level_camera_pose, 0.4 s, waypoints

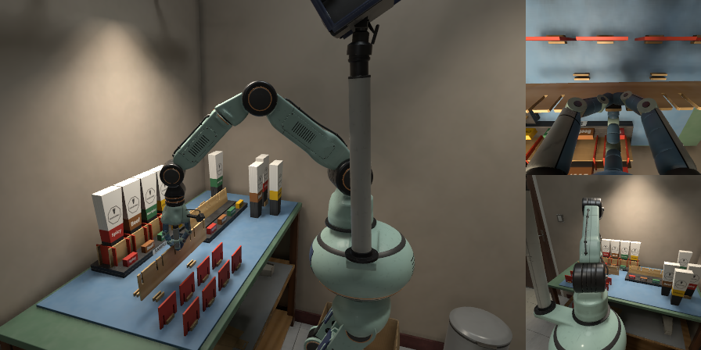R -274 563 1038, 0 100 0, -75 0 -66, 0, tips 0 -7 145, 5 2 145, -10 6 147. Base. Camera 693, 0 29 96, 100 -1 0
R432641510500600500425500434000t500500500i500500500m500500500 B500500500

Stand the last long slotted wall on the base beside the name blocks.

R439636545499600500424499435025t500521486i473486477m530482476
